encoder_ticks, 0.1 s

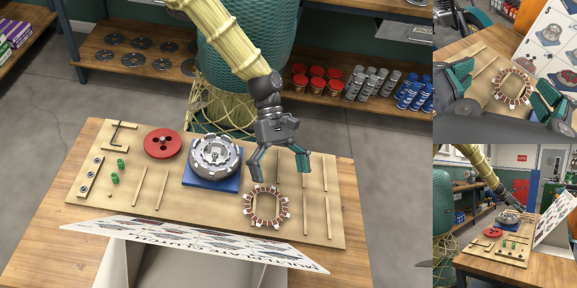R joints 138 6 52 117 -128 -38 -70, 701 212 95, 69 40 -60, 50 -87 0, 112. Torso joints 471. Camera 1171 104 752, -62 -8 -78, -23 97 8
3613,2117,2641,3377,587,1617,1255,112,471

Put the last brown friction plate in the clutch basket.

3589,2113,2647,3367,549,1628,1256,112,472
